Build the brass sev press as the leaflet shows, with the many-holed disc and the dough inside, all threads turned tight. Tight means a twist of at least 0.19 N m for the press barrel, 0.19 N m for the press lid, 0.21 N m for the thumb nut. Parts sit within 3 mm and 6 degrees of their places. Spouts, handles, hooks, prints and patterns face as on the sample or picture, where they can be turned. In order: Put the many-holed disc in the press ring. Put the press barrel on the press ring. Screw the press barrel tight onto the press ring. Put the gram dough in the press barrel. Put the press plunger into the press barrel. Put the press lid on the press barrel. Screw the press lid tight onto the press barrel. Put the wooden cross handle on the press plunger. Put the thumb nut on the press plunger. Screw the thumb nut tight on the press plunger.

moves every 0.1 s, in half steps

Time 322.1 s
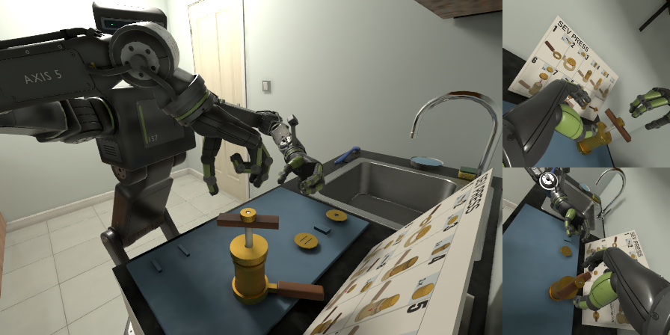C522 R491540339500600500592500539060t514509625i524584626m506584625r490540566l479539560e395503322 L521556366440514421420500560044t515482625i524424625m506424625r490460566l479461559e518548495

R478464513500530500500
R479466515500530500500
R479466515500530500500e479472507
R481466515498526500500
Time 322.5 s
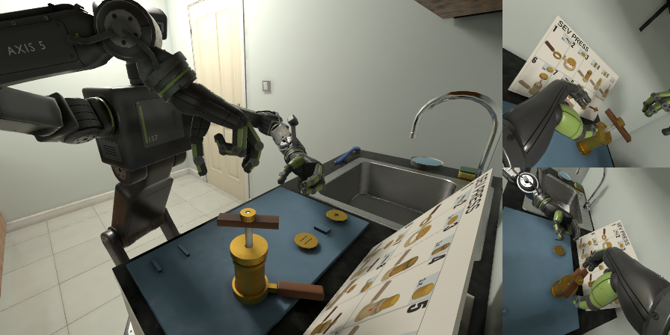C522 R488534341500600500598500520060t514509625i524584626m506584625r490540566l479539560e389498323 L521556366440514421420500560044t515482625i524424625m506424625r490460566l479461559e518548495

R482470512498516500500
R486478509
R493486506
hold
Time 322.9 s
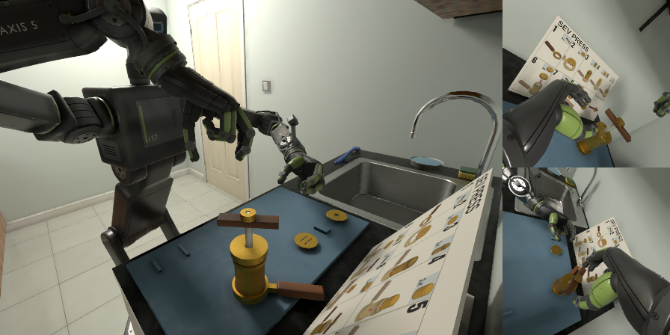C522 R484529343500600499599500510060t514509625i524584626m506584625r490540566l479539560e387495324 L521556366440514421420500560044t515482625i524424625m506424625r490460566l479461559e518548494

R499498502
hold
hold
hold
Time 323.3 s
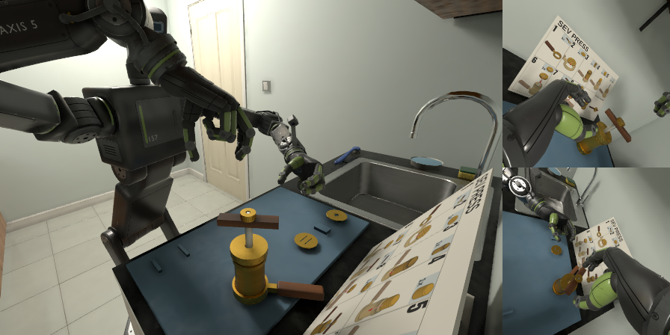C522 R484529343500600499599500511060t514509625i524584626m506584625r490540566l479539560e387495324 L521556366440514421420500560044t515482625i524424625m506424625r490460566l479461559e518548494

hold
hold
hold
hold
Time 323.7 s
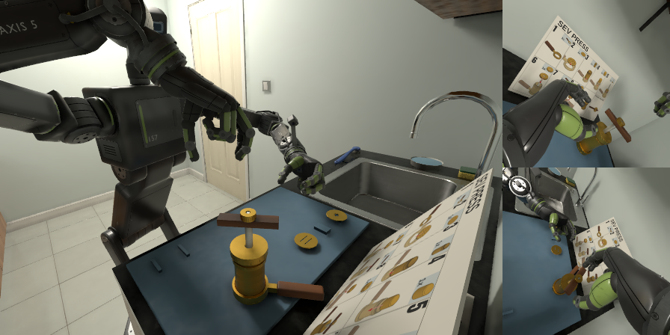C522 R484529343500600499599500511060t514509625i524584626m506584625r490540566l479539560e387495324 L521556366440514421420500560044t515482625i524424625m506424625r490460566l479461559e518548495

done
